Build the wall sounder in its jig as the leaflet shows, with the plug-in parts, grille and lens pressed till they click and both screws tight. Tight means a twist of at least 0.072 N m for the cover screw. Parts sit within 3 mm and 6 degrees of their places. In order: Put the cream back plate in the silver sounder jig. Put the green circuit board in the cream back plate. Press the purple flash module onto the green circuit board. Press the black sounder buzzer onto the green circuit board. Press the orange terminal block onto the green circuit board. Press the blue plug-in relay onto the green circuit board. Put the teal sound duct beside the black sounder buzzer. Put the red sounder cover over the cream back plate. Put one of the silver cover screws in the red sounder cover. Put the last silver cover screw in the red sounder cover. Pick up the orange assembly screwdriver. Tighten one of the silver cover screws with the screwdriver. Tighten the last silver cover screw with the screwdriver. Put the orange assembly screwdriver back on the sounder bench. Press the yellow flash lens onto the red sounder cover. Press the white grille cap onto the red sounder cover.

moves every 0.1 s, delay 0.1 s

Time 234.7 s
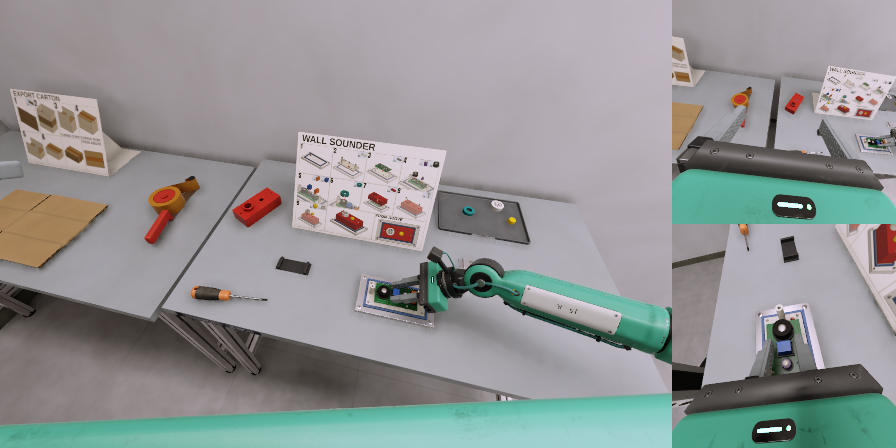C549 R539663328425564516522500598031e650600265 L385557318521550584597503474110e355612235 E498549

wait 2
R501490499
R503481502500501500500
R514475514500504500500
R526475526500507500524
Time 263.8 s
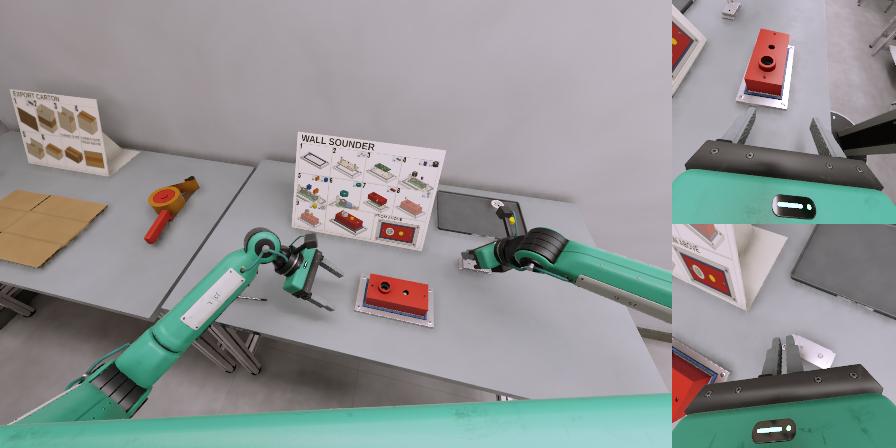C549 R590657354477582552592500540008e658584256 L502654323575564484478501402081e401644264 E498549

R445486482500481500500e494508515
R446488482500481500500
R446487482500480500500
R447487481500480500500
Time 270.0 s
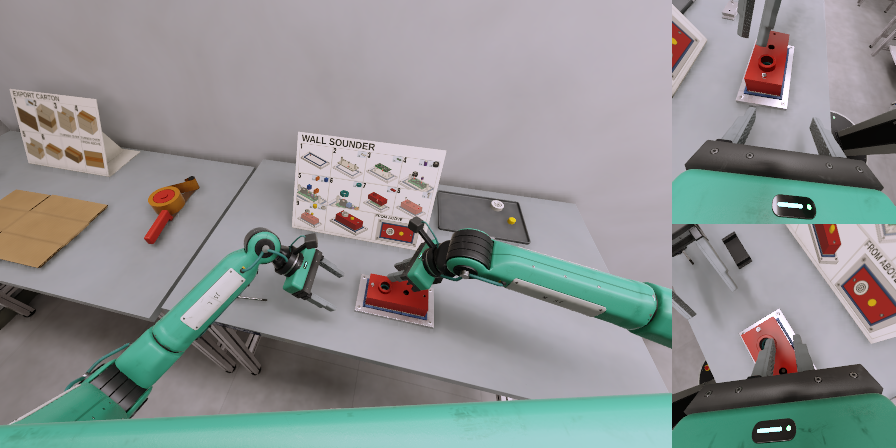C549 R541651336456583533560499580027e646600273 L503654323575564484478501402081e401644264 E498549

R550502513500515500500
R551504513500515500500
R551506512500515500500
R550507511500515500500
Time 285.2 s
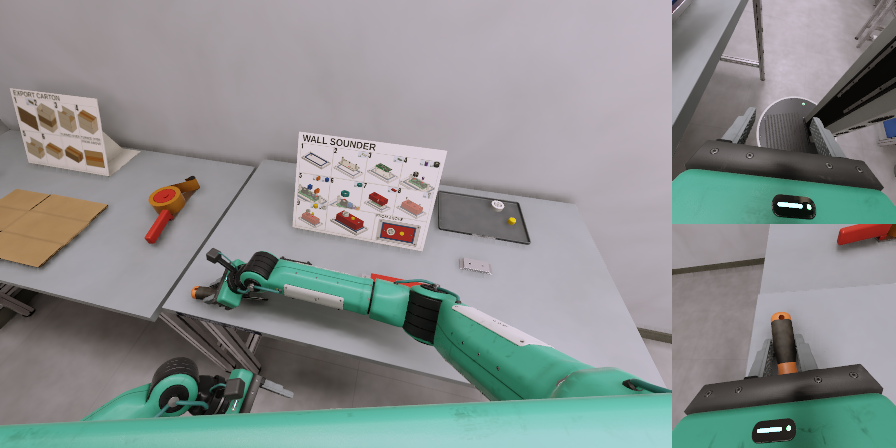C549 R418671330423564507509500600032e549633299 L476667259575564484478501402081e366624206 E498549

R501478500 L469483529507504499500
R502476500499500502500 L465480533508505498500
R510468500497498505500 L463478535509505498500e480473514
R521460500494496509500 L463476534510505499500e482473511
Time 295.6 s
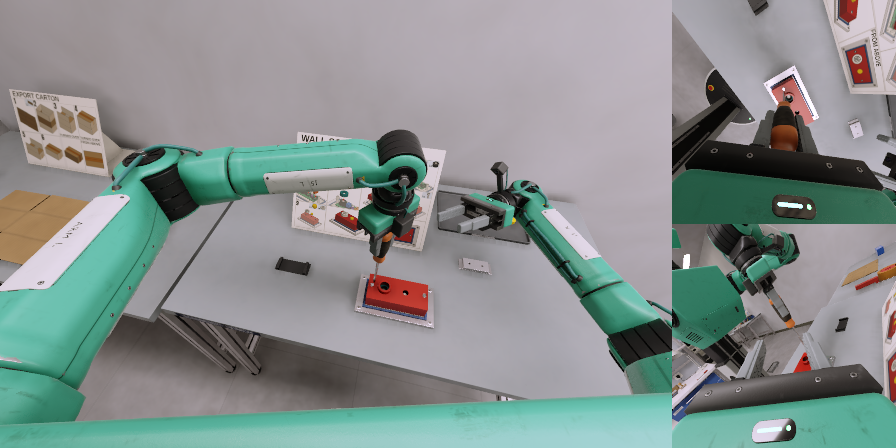C549 R565617347408498461463538585055e631620276 L524618328500600500581500559029e432573324 E498549

L497501499500513500500
L498503499500507500500
L498505498500503500500
L499506498
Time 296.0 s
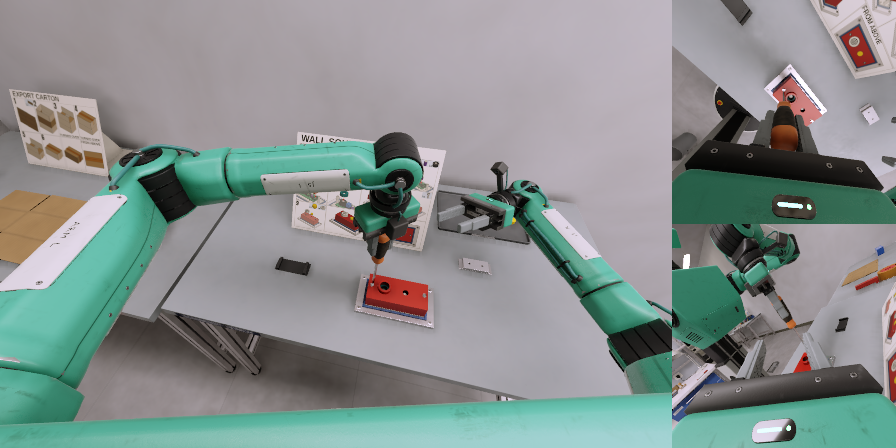C549 R565617347408498461463538585055e631620276 L524619328500600500590500543029e431573324 E498549

L499506499
L499504499
hold
hold
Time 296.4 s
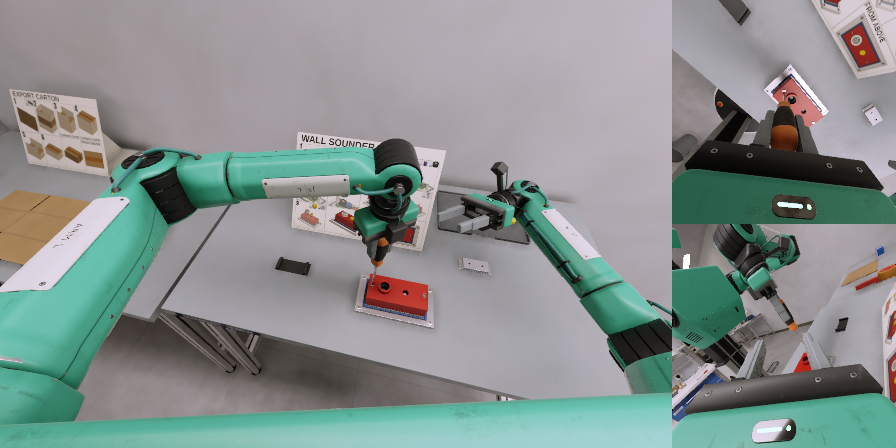C549 R565617347408498461463538585055e631620276 L524622328500600500591500542029e431574324 E498549

hold
hold
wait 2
L499501499500524500500
L499501499500549500500
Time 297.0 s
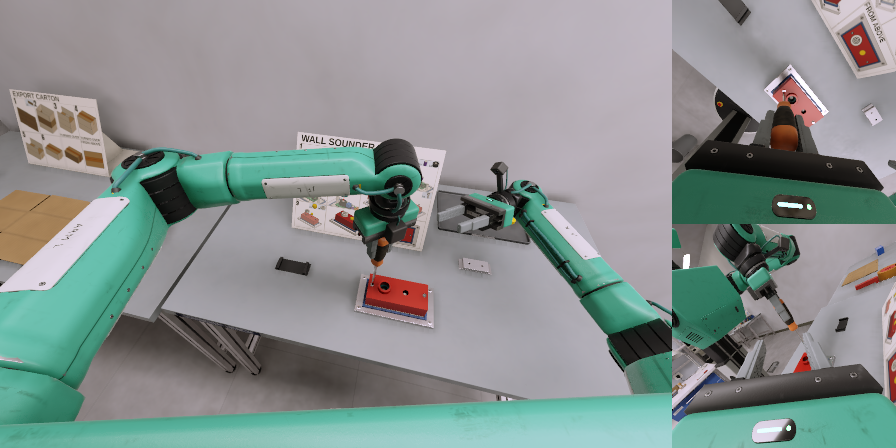C549 R565617347408498461463538585055e631620276 L524622328500600500592500539029e431574324 E498549

L499501499500560500500
L499501499500561500500
L499501498500561500500
L499501498500561500500
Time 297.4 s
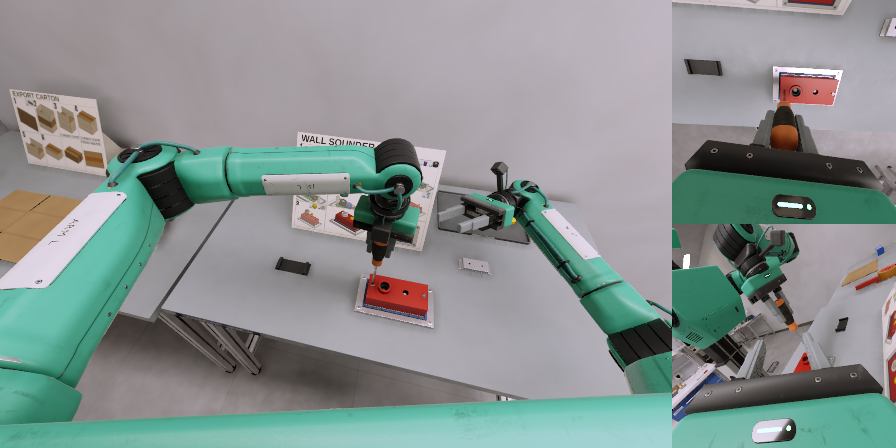C549 R565617347408498461463538585055e631620276 L524622329500600500590500456029e431571324 E498549

L499501499500561500500
L499501499499561500500
L499501499500562500500
L498501498500562500500
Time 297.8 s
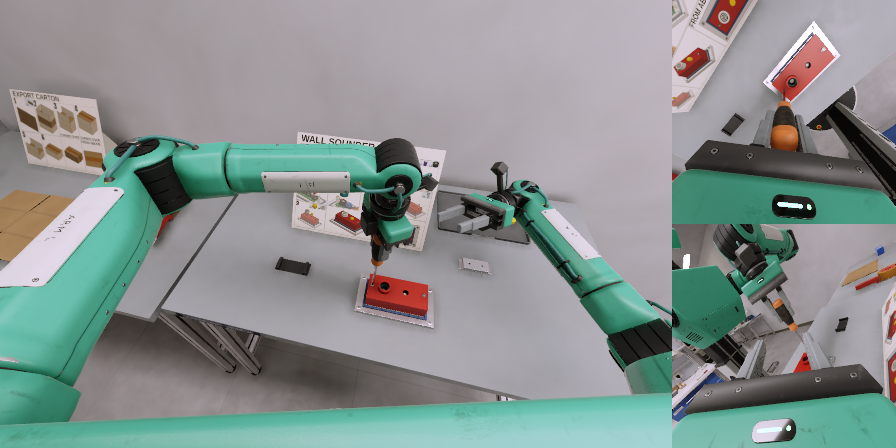C549 R565617347408498461463538585055e631620276 L524622329500600500523500403029e431569325 E498549

L498501498500561500500
L499501498500561500500
L499501499500561501500
L499501499499561501500
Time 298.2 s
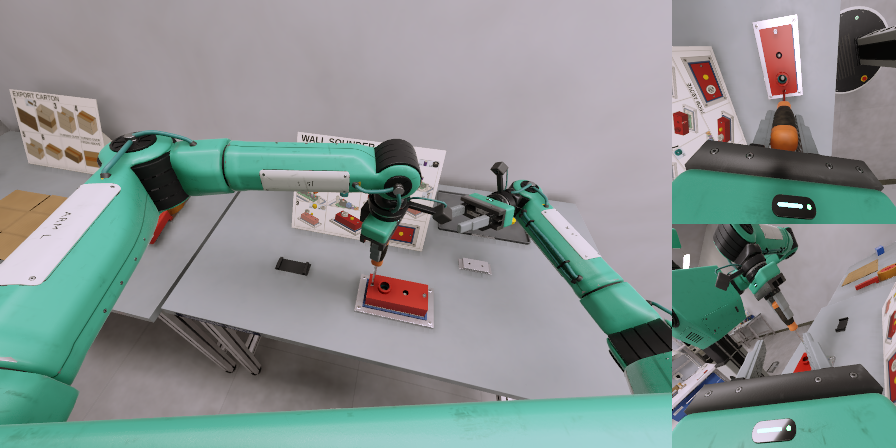C549 R565617347408498461463538585055e631620276 L524622328500600500439501421029e431567325 E498549

L499501499499561501500
L498501498500561500500
L498501498500561500500
L498501498500561501500
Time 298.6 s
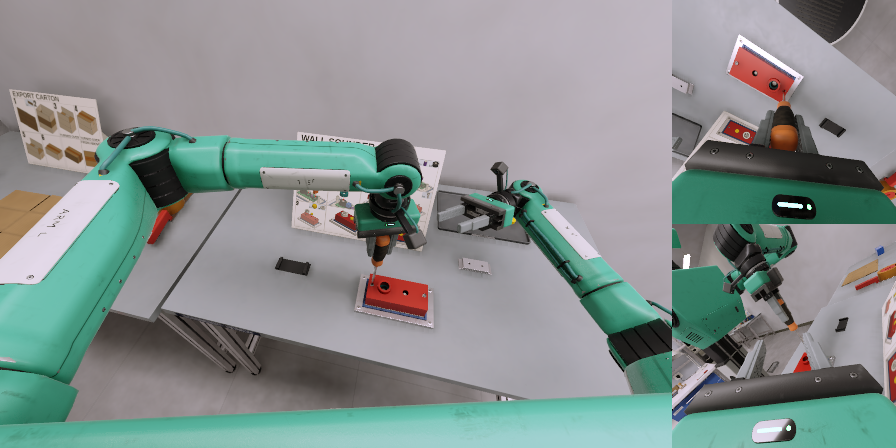C549 R565617347408498461463538585055e631620276 L524622328500600500400500497029e431565325 E498549

L499501499500561501500
L499501499500557501500
L498501499500536501500
L498501498500514500500
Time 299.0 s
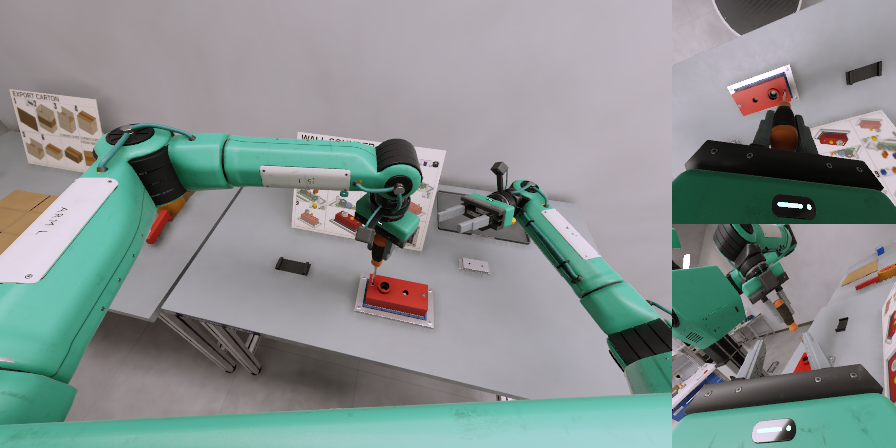C549 R565617347408498461463538585055e631620276 L524622328500600500430500571029e431564325 E498549

hold
hold
L499498499
L499494499500496501500
L499493499500476500500
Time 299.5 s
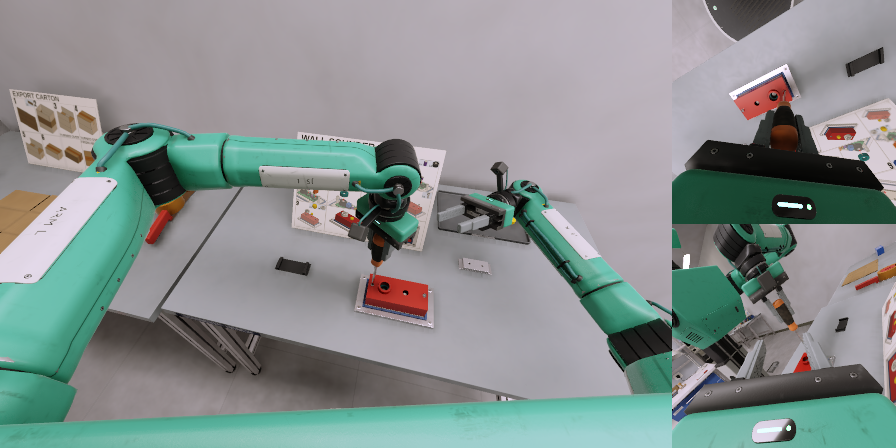C549 R565617347408498461463538585055e631620276 L524622328500600500434500575029e431564325 E498549

L499496499500455500500
L498498499500444500500
L499499499500442500500
L499499499500442499500
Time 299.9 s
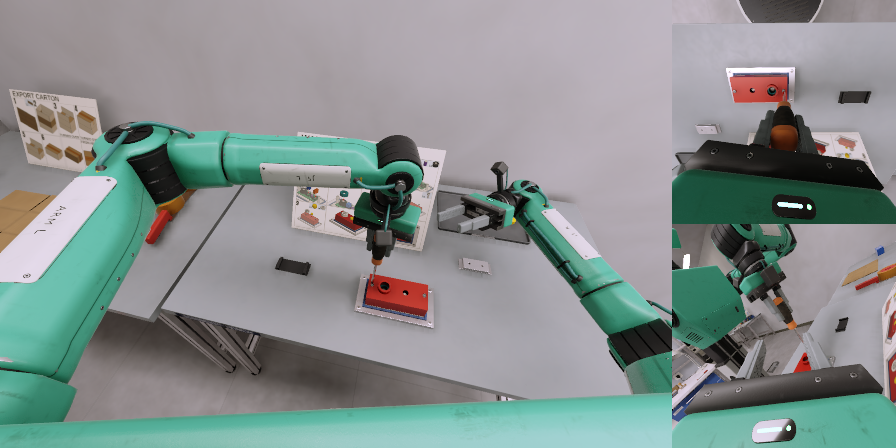C549 R565617347408498461463538585055e631620276 L524620328499600500404499530029e431563325 E498549

L499499498500441499500
L499499499500441500500
L499499499500441500500
L499499499500441500500
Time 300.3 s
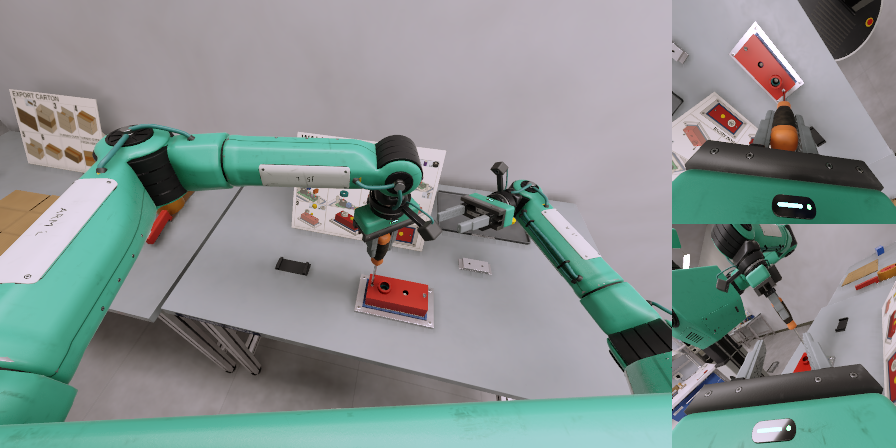C549 R565617347408498461463538585055e631620276 L524620328500600500415499447029e431564325 E498549

L499499499500441500500e501507500
L499499498500441500500
L499499498500442500500
L499498499501442500500
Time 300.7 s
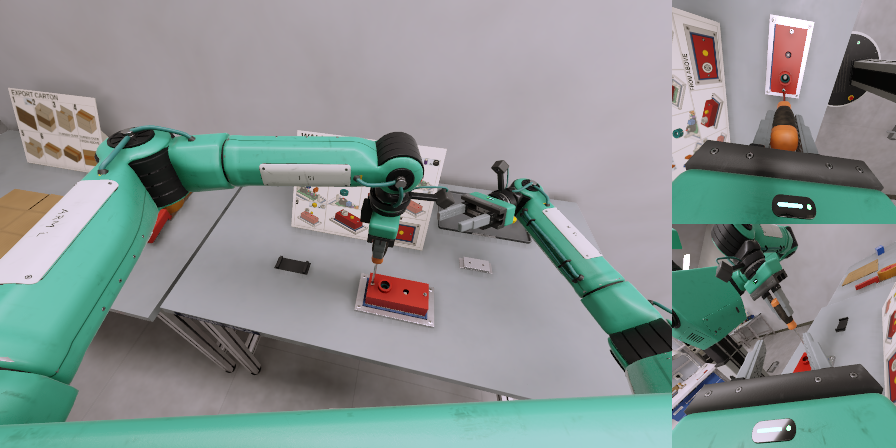C549 R565616347408498461463538585055e631619276 L524619328500600499484499401029e431565325 E498549

L499500499500441500500
L499499498500441499500
L499499499500441500500
L499499499500442500500
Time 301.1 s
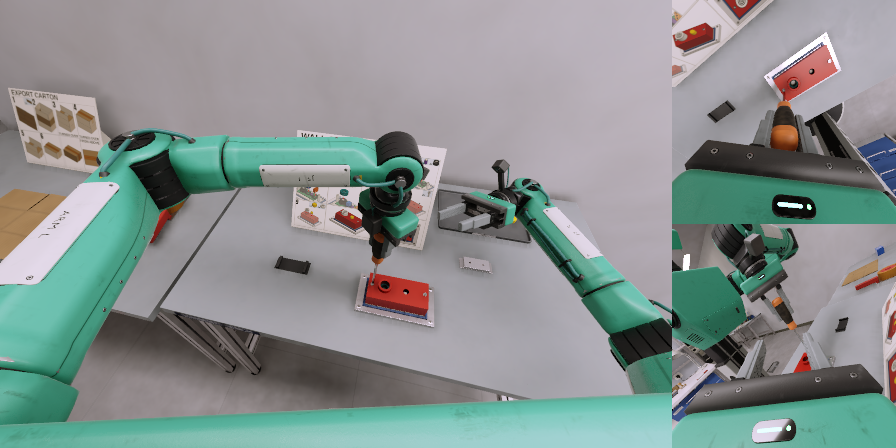C549 R565616347408498461463538585055e631619276 L524619328500600499564499424029e431566325 E498549

L499499499500441500500
L498499499500441500500
L498499499500442500500
L499499498500442500500e503508499
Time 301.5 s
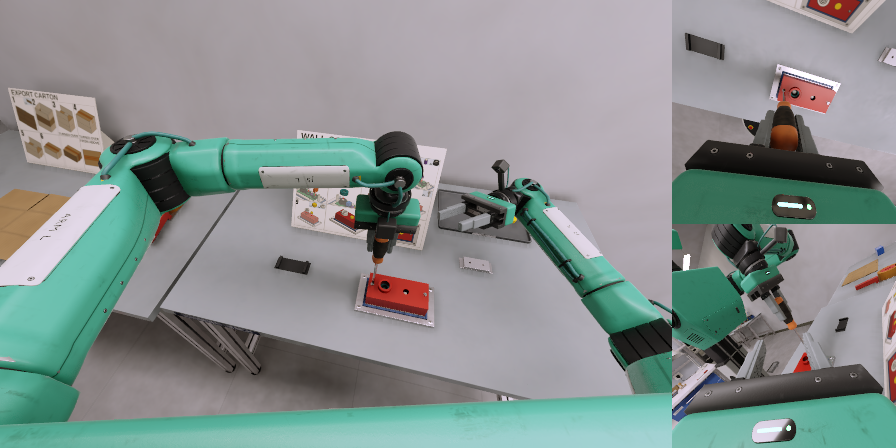C549 R565616347408498461463538585055e631619276 L524619328500600500600500499029e430568325 E498549

L500500498500445500500
L499503498500465500500
L499506499500490500500
L499504499500522500500
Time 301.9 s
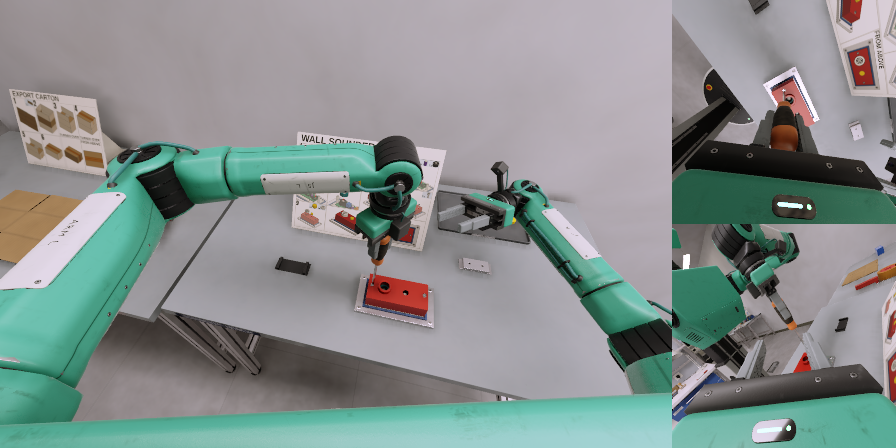C549 R565617347408498461463538585055e631620276 L524621328500600500576500565029e431572324 E498549

L499502499500546500500
L499502499500557500500
L499502499500559500500
L499502499500560500500
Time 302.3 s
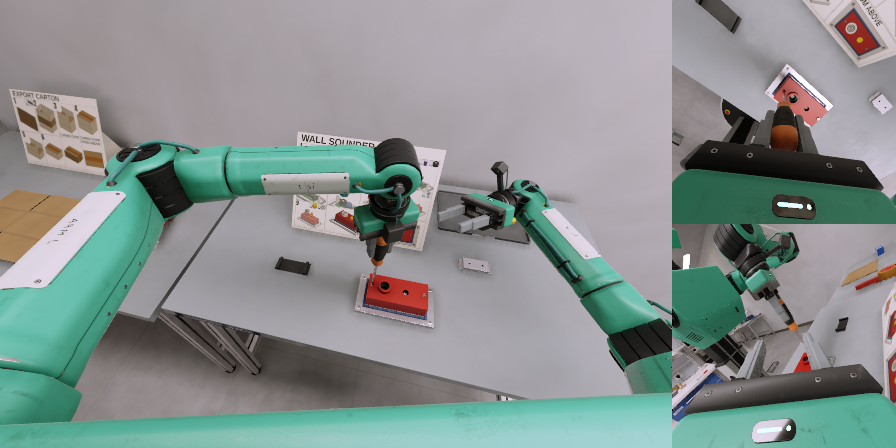C549 R565617347408498461463538585055e631620276 L524621329500600500598500518029e431571325 E498549

L499502499500560500500
L499502498500559500500
L499502498500560500500
L498502498500560500500
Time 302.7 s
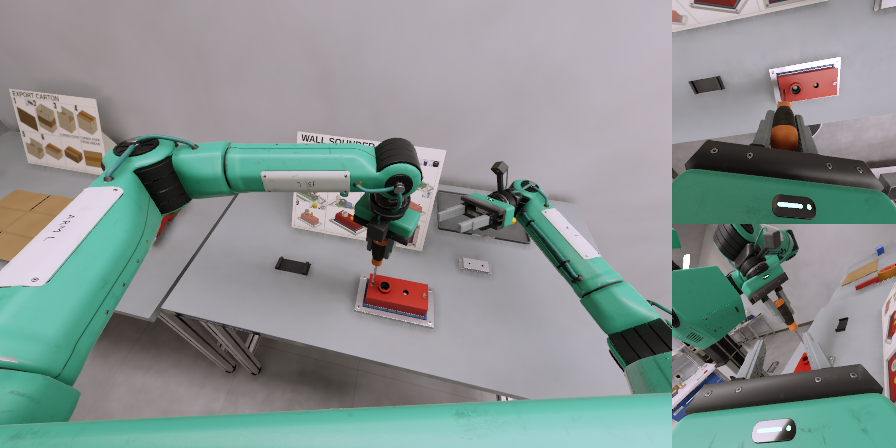C549 R565617347408498461463538585055e631620276 L524621329500600500578500438029e431568325 E498549

L498502499500560500500
L499502499499560500500
L499502499500560500500
L499502498500560500500
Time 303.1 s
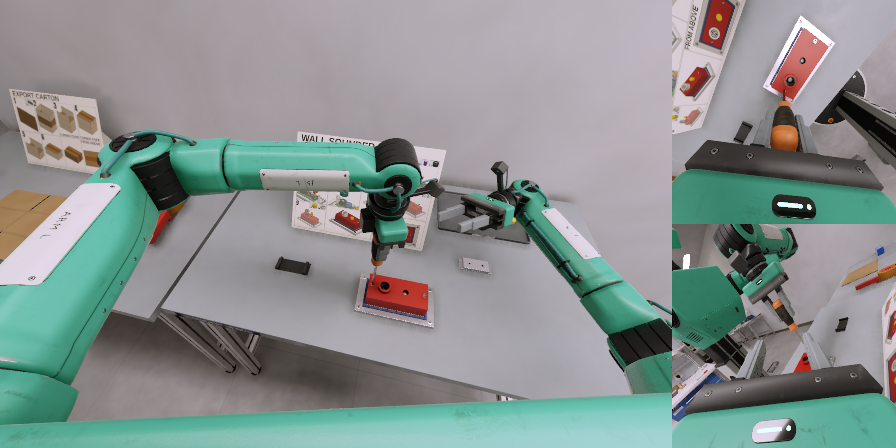C549 R565617347408498461463538585055e631620276 L524622329500600500504500400029e431567325 E498549

L499502498500559500500
L499502499500559501500
L499502499500560501500
L498502499500560500500
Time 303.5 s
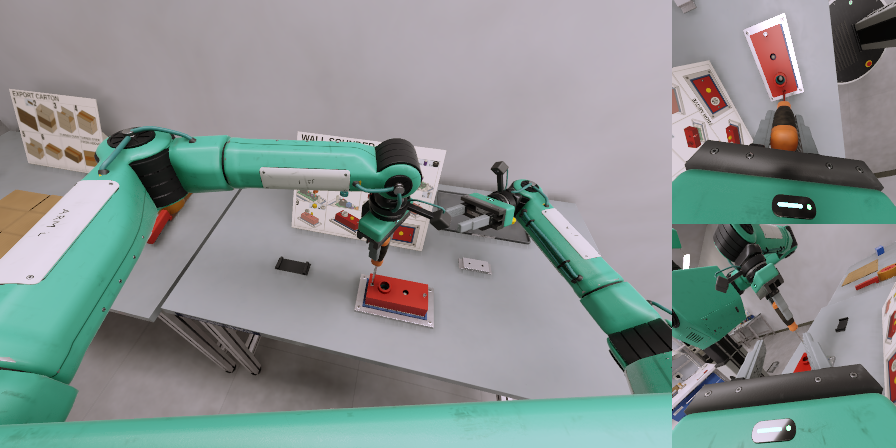C549 R565617347408498461463538585055e631620276 L524622329500600500427500432029e431565325 E498549

L498502499500560500500
L498502499500560501500
L499502499500560501500
L499502499500560501500
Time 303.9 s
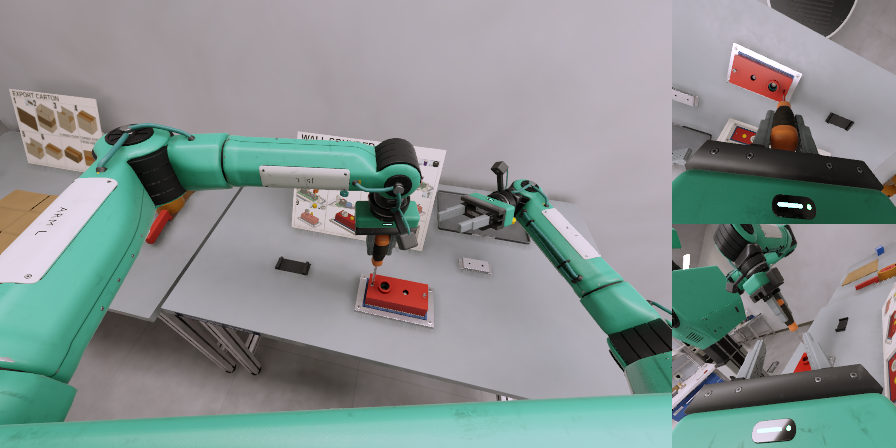C549 R565617347408498461463538585055e631620276 L524622329500600500401500511029e431564325 E498549

L498502498500556501500
L498502498500536500500
L498502499
hold
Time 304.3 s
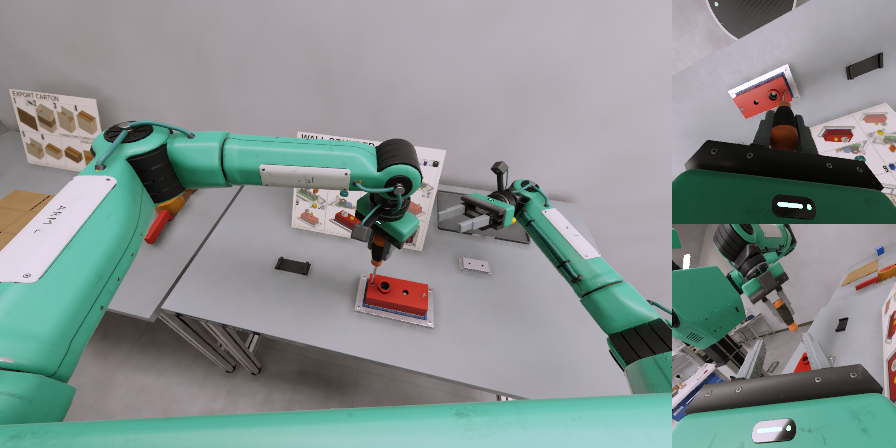C549 R565617347408498461463538585055e631620276 L524622328500600500433500574029e431563325 E498549

hold
L499498499
L499495499500497501500
L499494499500477500500
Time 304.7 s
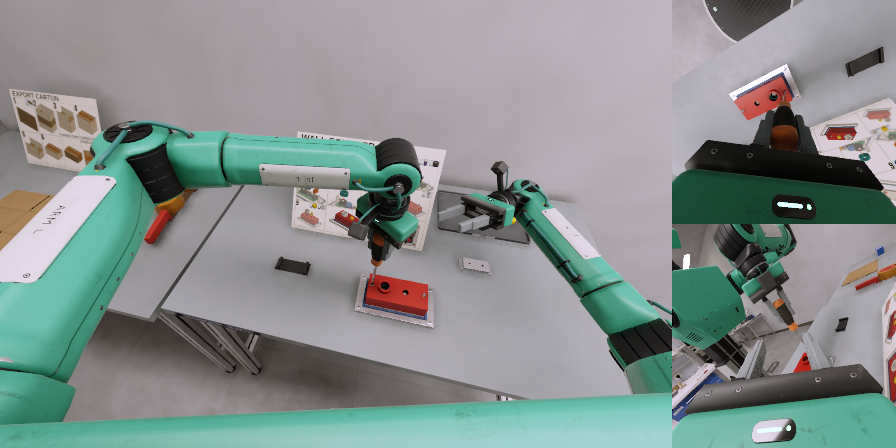C549 R565617347408498461463538585055e631619276 L524621328500600500434500575029e431563325 E498549

L499496498500455500500
L498498498500444500500
L499499499500442500500
L499499499500441500500
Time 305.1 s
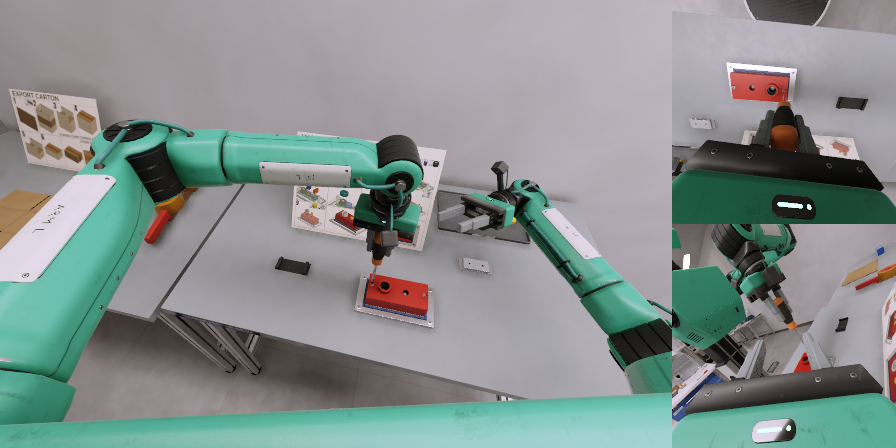C549 R565617347408498461463538585055e631619276 L524620328499600500402500521029e431562325 E498549

L499499499500441500500
L499499499500441500500
L499499499500441499500
L499499498501441499500
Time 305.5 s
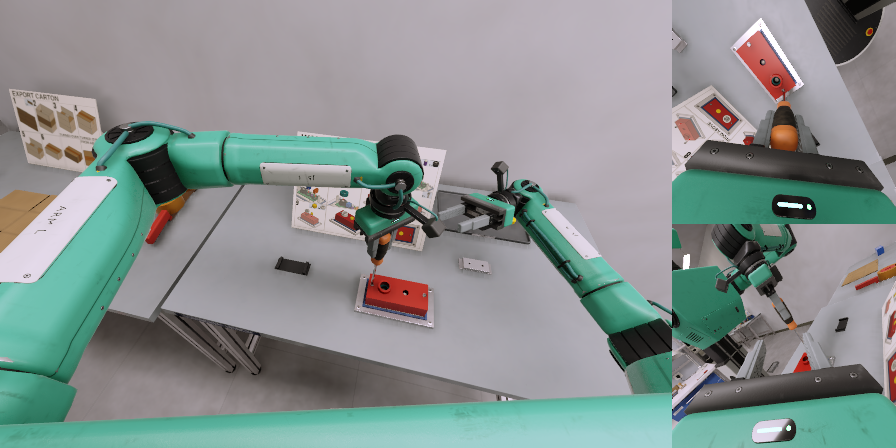C549 R565617347408498461463538585055e631619276 L524620328499600499420499439029e431563325 E498549

L499499498501442500500
L499498499500442500500
L499499499500441500500
L499499499500441500500
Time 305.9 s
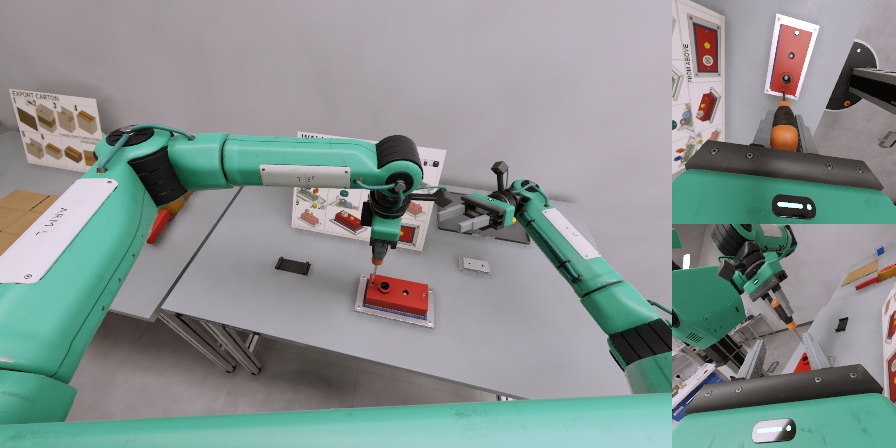C549 R565617347408498461463538585055e631619276 L524620328500600500493500400029e431564325 E498549

L499499499500441500500
L499499499500442500500
L499499499500441500500
L499499498500442500500
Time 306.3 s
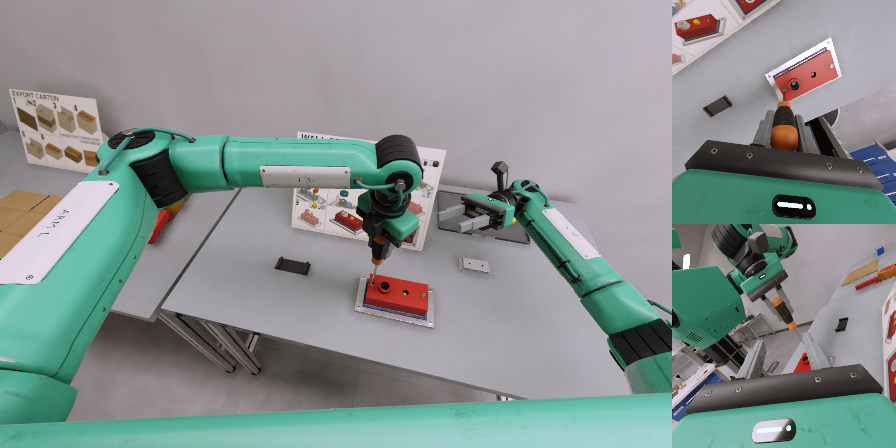C549 R565617347408498461463538585055e631619276 L524620328500600500571500430029e431565325 E498549

L499499498500441500500
L499499499500441500500
L499499499501441500500
L499499499501442500500
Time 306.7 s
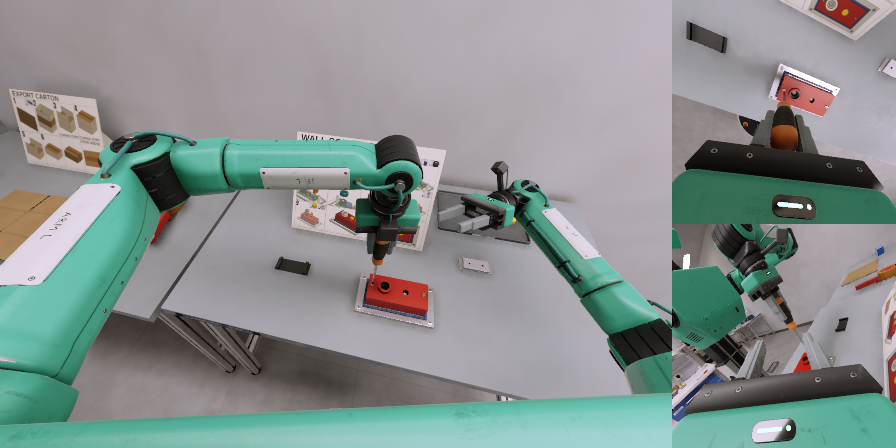C549 R565617347408498461463538585055e631619276 L524620328500600500600500508029e431567325 E498549

L499500499500446500500
L498503499500465500500
L498506498500490500500
L499504498500522500500
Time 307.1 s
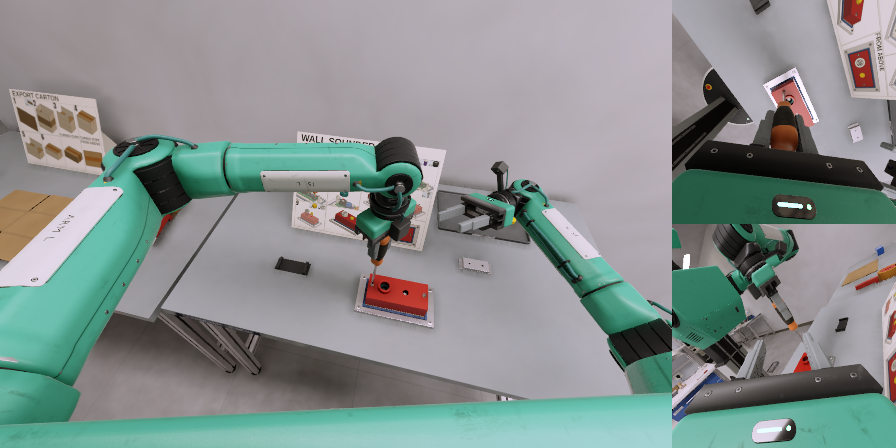C549 R565617347408498461463538585055e631620276 L524621328500600500576500565029e431569325 E498549

L499502499500546500500
L499502499500557500500
L499502499500559500500
L499502499500559500500
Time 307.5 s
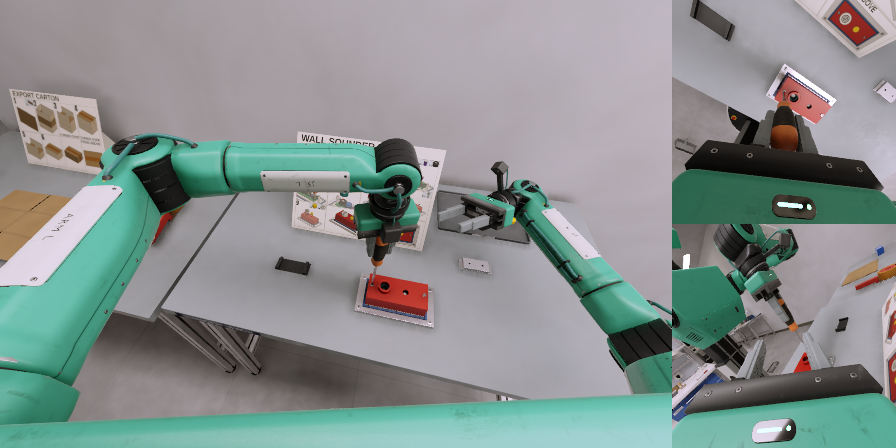C549 R565617347408498461463538585055e631620276 L524622329500600500600500506029e431568325 E498549

L499502499500559500500
L499503498500560500500
L499503498500561500500
L499503498500560500500
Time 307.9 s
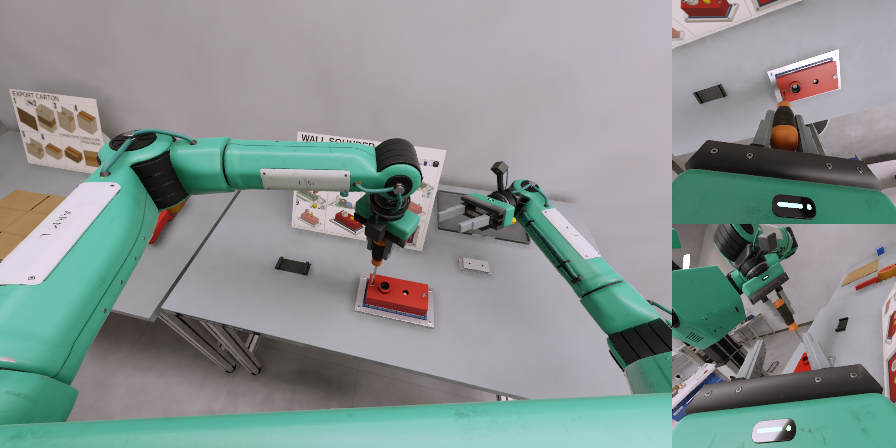C549 R565617347408498461463538585055e631620276 L524622329500600500570500429029e431566325 E498549

L499503499499559500500
L499503499499559500500
L498503498500560500500
L498503498500560500500
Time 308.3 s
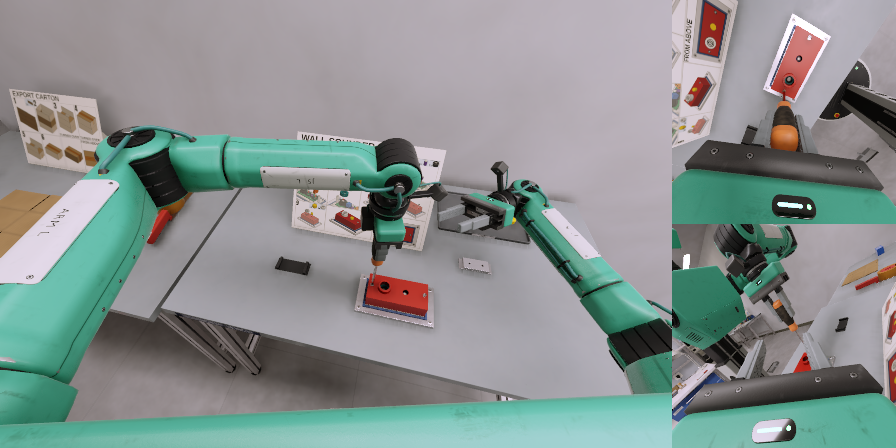C549 R565617347408498461463538585055e631620276 L524622329500600500493500400029e431565325 E498549

L499503499500560501500
L499503499500560501500
L498503499500560501500
L498503499500559500500
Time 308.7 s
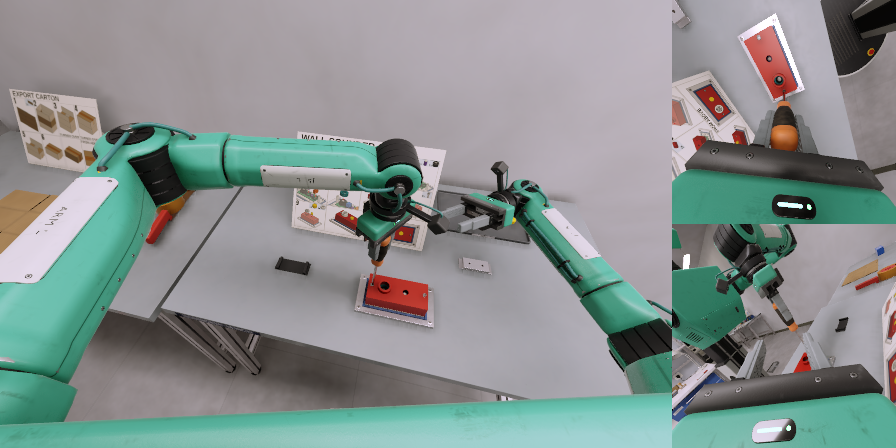C549 R565617347408498461463538585055e631620276 L524622329500600500419500441029e431564325 E498549

L498503499500559500500
L498503499500560501500
L499503499500560501500
L499503499500560501500
